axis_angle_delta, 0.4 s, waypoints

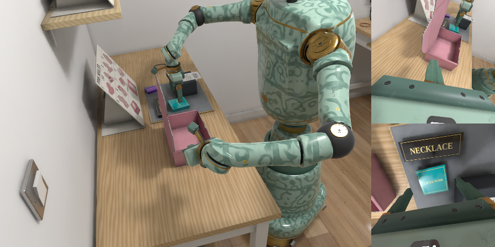R 495 -211 78, 0 1 -100, 11 -99 -1, 110. L 533 285 170, 19 -83 -52, -97 -23 1, 0. Base. Camera 656 1004 819, -12 -79 -60, -97 22 -9

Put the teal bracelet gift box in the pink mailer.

right position: 0.0 0.0 -4.8; rotation: 0.39 -0.92 0.08 0.2
left position: 0.0 0.0 0.0
base: 0.0 0.0 0.0
